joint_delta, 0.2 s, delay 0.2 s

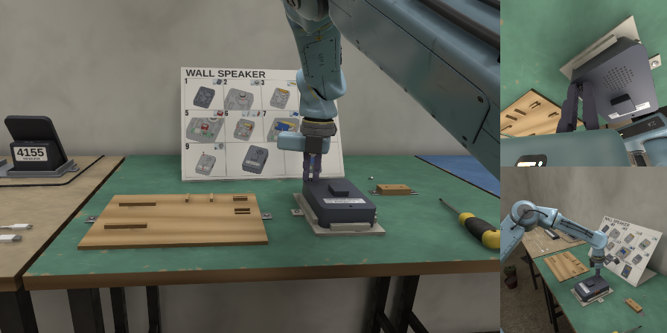R joints -16 53 -45 85 22 70 160, 640 -96 860, -1 0 -100, -62 -78 0, 8. Torso joints 459. Base. Camera 79 264 1091, 89 -34 -31, -35 -94 3

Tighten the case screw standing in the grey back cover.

R448544388508576562616499 B500500500
